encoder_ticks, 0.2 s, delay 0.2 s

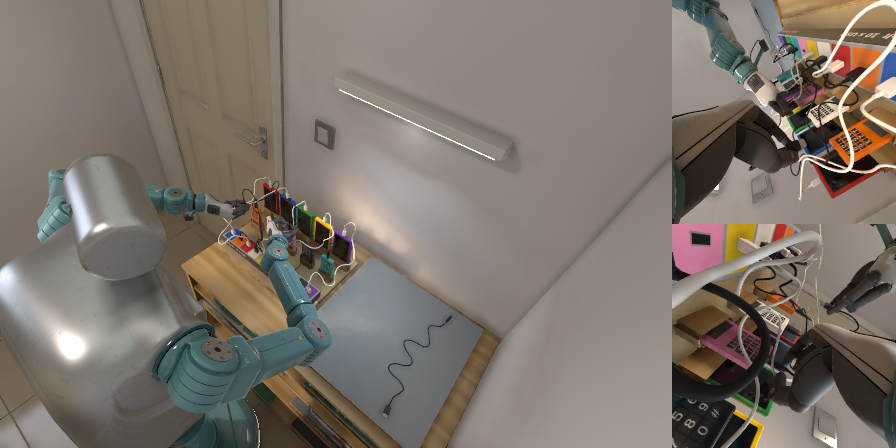R joints 56 11 -74 85 -15 -32 -13, 604 83 952, 97 1 -26, -1 100 1, 7, tips 18 31 106, 18 63 107, 7 44 71. L joints 43 72 -61 119 -24 -8 11, 532 240 990, 96 0 -27, 0 100 0, 3, tips 16 -34 124, 16 -58 126, 6 -45 63. Torso joints 319. Base. Camera -15 -521 1843, 58 39 -71, 63 -77 9
2683,2178,1204,3021,1879,1686,1896,7,18,31,106,18,63,107,7,44,71,2535,2865,1351,3403,1769,1960,2174,3,16,-34,124,16,-58,126,6,-45,63,319,0,0,2048

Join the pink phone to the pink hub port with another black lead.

2695,2182,1196,3030,1896,1672,1887,6,18,31,106,18,62,108,6,43,74,2534,2864,1352,3402,1769,1961,2174,0,18,-60,113,20,-33,114,6,-45,64,319,0,0,2048
